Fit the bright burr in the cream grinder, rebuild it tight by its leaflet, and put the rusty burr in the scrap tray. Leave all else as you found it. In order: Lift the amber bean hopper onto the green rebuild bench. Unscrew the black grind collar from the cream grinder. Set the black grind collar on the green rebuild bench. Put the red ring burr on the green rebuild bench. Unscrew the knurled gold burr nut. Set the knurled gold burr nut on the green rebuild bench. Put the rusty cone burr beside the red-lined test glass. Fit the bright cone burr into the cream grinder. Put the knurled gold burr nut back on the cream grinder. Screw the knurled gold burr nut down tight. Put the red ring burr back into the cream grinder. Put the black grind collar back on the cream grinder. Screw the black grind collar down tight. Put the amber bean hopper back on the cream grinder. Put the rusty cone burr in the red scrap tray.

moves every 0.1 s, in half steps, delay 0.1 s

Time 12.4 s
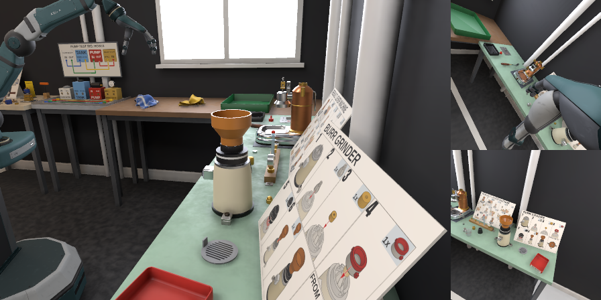C519 R410506571500600501599500512096t515488623i521606624m504606625e304496553

hold
B502500498
B509500491
B518500482
B528499473
R504502498 B536499464
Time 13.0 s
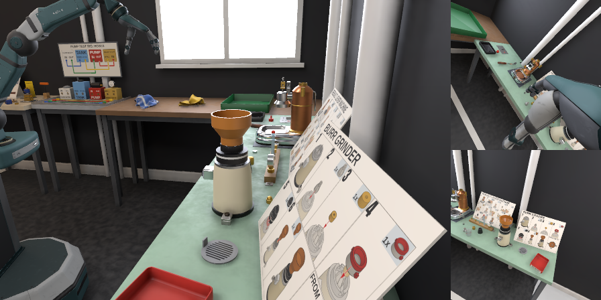C519 R416506566500600501600500509096t515488623i521606624m504606625e308495552

B545498457
B552498450
B559497443
R501502498 B564496438
B568496434
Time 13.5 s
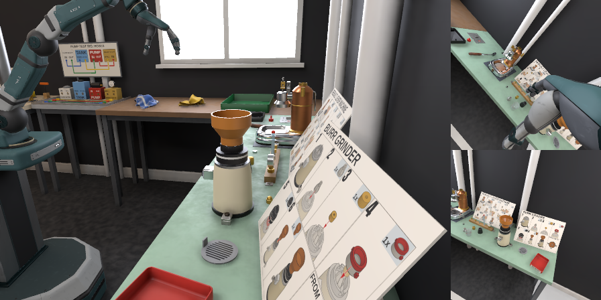C519 R442506536500600500600500492096t515488623i521606624m504606625e332496542

R499500497 B571496432
B573495429
B574495428
B574495429
B572495432
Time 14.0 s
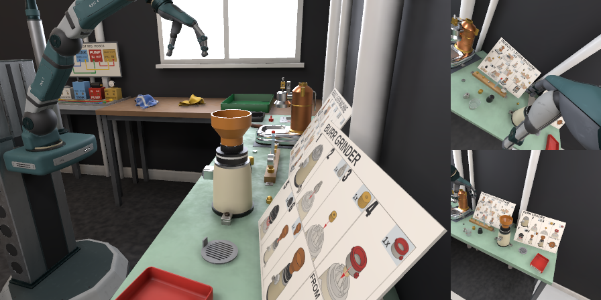C519 R471506486500600501594500467096t515488623i521606624m504606625e365495519

B569495434
B564496439
B559496444
B553497450
B546498457
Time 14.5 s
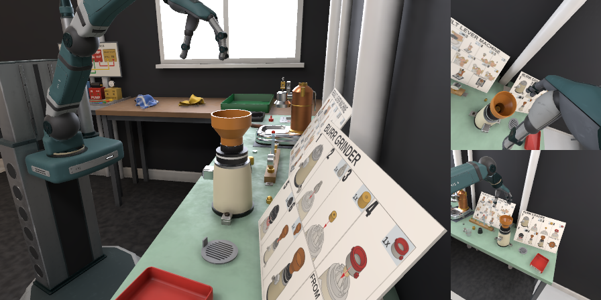C519 R485506435500600500584500446096t515488623i521606624m504606625e390496492

R499498502 B537498465
B529498472
B519499482
R499498504 B510499492
R499498504
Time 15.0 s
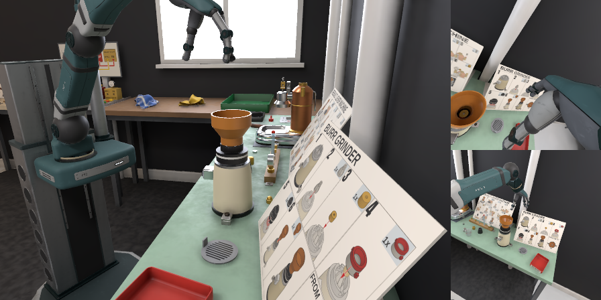C519 R489506412500600501579500438096t515488623i521606624m504606625e401496475

hold
hold
hold
hold
hold
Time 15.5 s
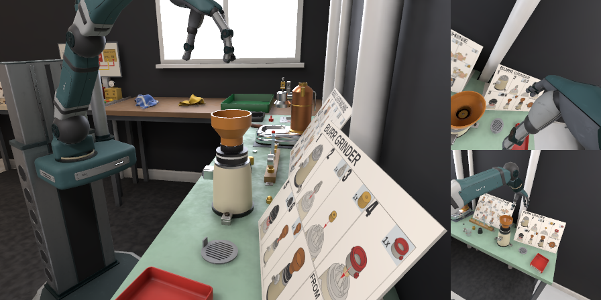C519 R489506412500600501578500438096t515488623i521606624m504606625e401496474

hold
hold
B500500500
Rt500499499i500502499
Rt500492497i500509496m500505498
Rt499485492i500518490m500514492
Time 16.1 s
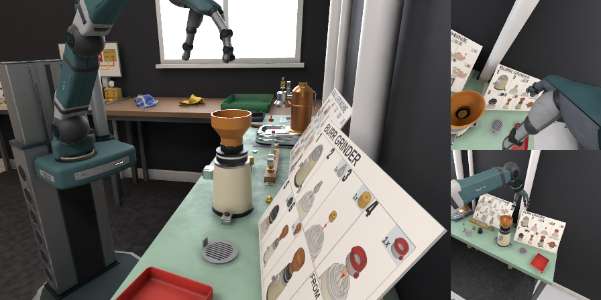C519 R488506411500600501578500438096t515488623i521606624m504606625e401496474

Rt499480487i500522484m500520486
Rt500483486i500519486m500515488
Rt499490491i500513488m500512490
Rt501495495i500505495
Rt501498498
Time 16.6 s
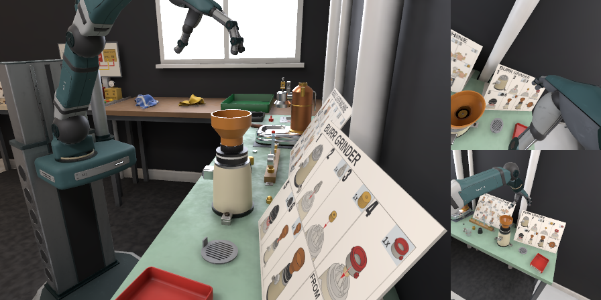C519 R488506411500600501578500438096t514465608i521631607m504628610e401496474

Rt501500500i500496502m500499501
R508508510500498500500t500508508i500485511m500488510
R519520526500494500500t500512510
R535536549500488500500t500512508m500489508
R547550567500484500500t500507504i500498501m500497501
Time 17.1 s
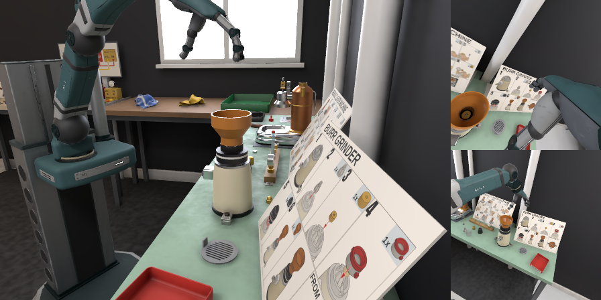C519 R491509415500600501580500440096t515472615i521618617m504620617e401495476

R555558577500482500500t500506502i500493502m500496500
R556560579500482500500t500495497i500500501m500499501
R544556565500484500500t500497498
R528552542t500498499
R513536520500496500500t500502501
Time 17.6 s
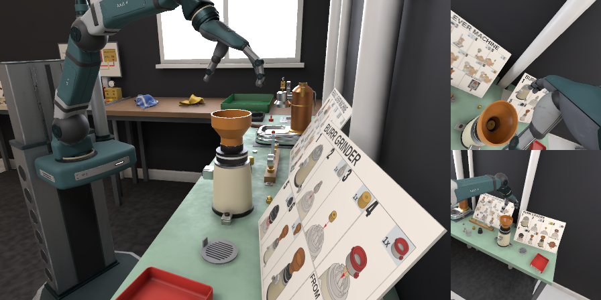C519 R503523432499600500588500452096t515475615i521616619m504617619e400492483

R506516509t500510504i500493502m500496501
Rt503502501i500499500m500500499
R502500501t502500500i500501499m500501499
Rt500497499m500502499
Rm500501500
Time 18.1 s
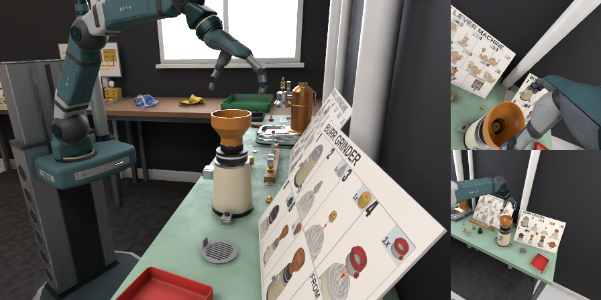C519 R504527433500600500588500453096t517479617i521615619m504616619e400492484

hold
R500500500
hold
R493512503
R485530505
R480542506
R483544503
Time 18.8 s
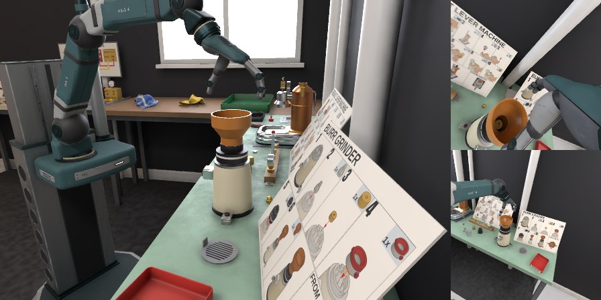C519 R502531434500600500588500453096t516478617i521616618m504617619e398490485

R492542502
R497540501
R500540500
R500538500
R500528500
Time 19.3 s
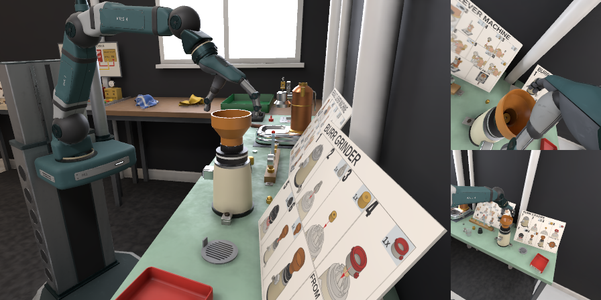C519 R501541434499600500588500453096t516478617i521616618m504617619e396489486

R499514502
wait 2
Ri500499501m500499501
Rt500504503i500495503m500495503
Rm500495503
Ri500494503m500495503
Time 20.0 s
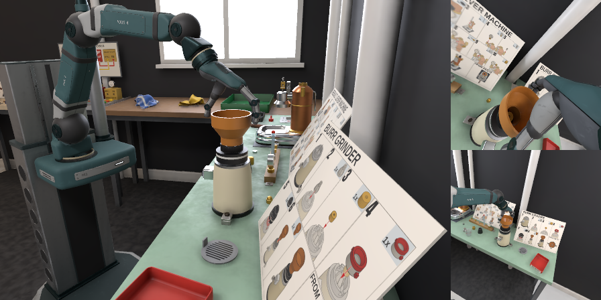C519 R501544435500600500588500453096t515478618i521615619m504615620e396489487

Rt500502501i500495503m500495503
Rt500506503m500495503
Ri500496502m500495502
Rt500505502i500499500m500495501
Rt500506502m500495501
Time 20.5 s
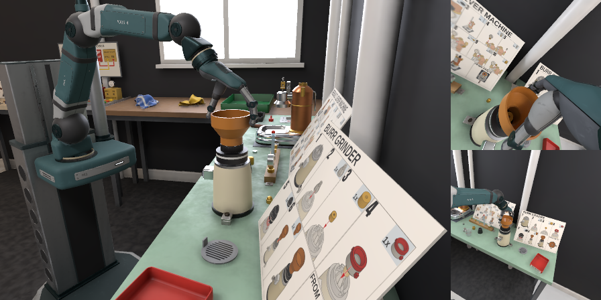C519 R501544435500600500588500453096t515485622i521608623m504607625e396489487

Rm500494501
Ri500501500m500495500
Rt500501500i500499500m500499500
Rt500508502i500495502m500497500
Rt500514503i500491503m500495501
Rt500515503i500491503m500494501
R501490498t500517504i500489504m500490501
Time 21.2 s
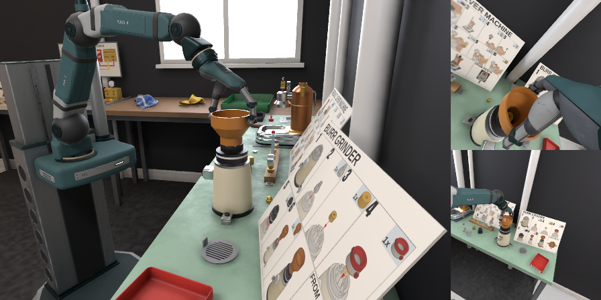C519 R501544435499600500588500453096t516491624i521606624m504603625e396489487

R501476498i499488503m500490500
R502458508i499488504
R504444527500496500500m500492500
R510452557500490500500i499490503m501492500
R516476589500484500500
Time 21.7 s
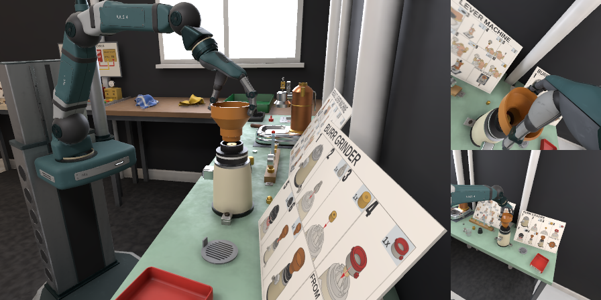C519 R501537437500600500589500454096t516488623i521606624m503602625e395489487

R521498610500480500500
R523508615500478500500
R521532607500480500500
R519558596500482500500
R514582574500486500500
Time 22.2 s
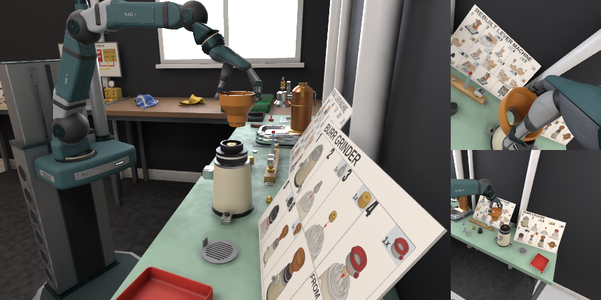C519 R506536461500600500595500470096t516488623i521607624m504602625e393487494

R510600550500492500500
R506612528501496498500
R502616516
R500614507
R499614504
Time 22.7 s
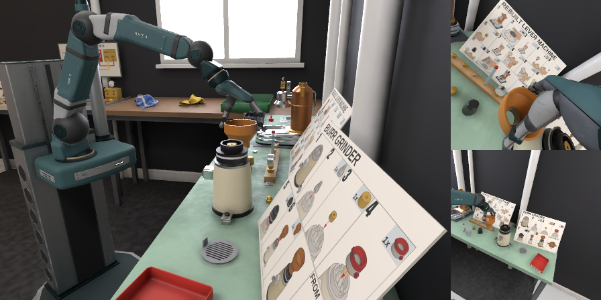C519 R508562473500600500597500477096t516488623i521607624m504602625e396488496

R499598502
R500574500
R500550500
R500536500
R498522499
